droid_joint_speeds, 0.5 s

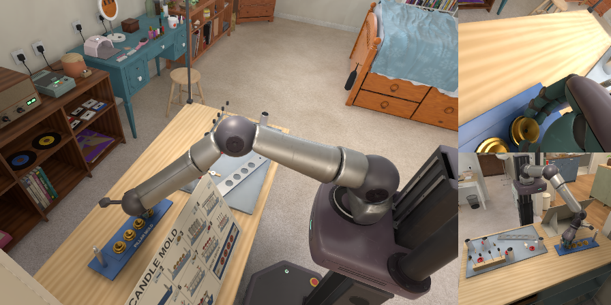R joints -11 80 17 54 -66 62 121, 690 99 40, -1 -1 -100, 41 -91 0, 26, tips 14 23 124, 24 64 126, 6 64 125, -10 43 56, -22 42 51. Torso joints 859. Base. Camera 279 539 891, 20 -69 -70, -93 -35 8

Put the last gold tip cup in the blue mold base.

[0.00, 0.01, 0.00, -0.01, 0.00, 0.00, 0.00, 0.89, 0.000, -0.006, 0.000, 0.000, 0.002, 0.001, 0.000, 0.000, 0.000, 0.000, 0.000, 0.000, 0.000, 0.000, 0.000, 0.000, 0.000, 0.000, 0.000]
